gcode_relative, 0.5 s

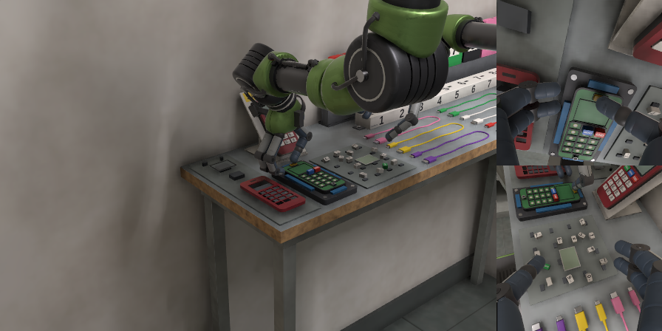R 412 -106 82, 31 65 -69, 95 -27 18, 85, tips 0 -51 146, 12 50 146, -12 50 146. L 470 103 18, 0 -1 -100, 16 -99 2, 37, tips 0 27 127, 12 -28 131, -12 -28 131. Base. Camera -349 811 534, 72 -54 -42, -61 -79 -3

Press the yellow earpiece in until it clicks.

T1 G91 G1 X-0.6 Y-0.5 Z0.3 A0.0 B0.0 C0.0 S84.9
T2 G91 G1 X-0.6 Y0.4 Z0.0 A0.0 B0.0 C0.0 S43.0
T2 M100 (thumb) 0.0 3.0 3.7
